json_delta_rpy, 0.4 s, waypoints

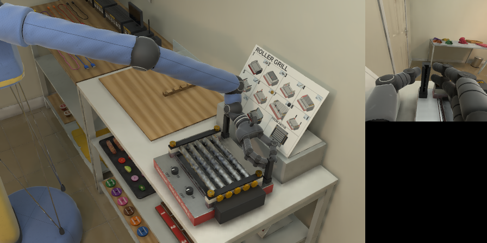R 836 -944 1042, -6 -97 -25, -100 6 3, 24, tips 0 -23 177, 15 24 178, -15 23 178. Base. Camera -21 -1772 2160, 39 67 -63, 86 -51 0

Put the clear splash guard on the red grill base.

{"arm": {"position": {"x": -0.5, "y": 0.1, "z": 2.5}, "grip": 0.19, "thumb": {"thumb_x": 0.0, "thumb_y": -3.0, "thumb_z": 0.0}, "index": {"index_x": 0.0, "index_y": 1.0, "index_z": 0.0}, "middle": {"middle_x": 0.0, "middle_y": 2.2, "middle_z": 0.0}}, "base": {"forward": 0.3, "left": 0.6, "turn_left": 0.0}}
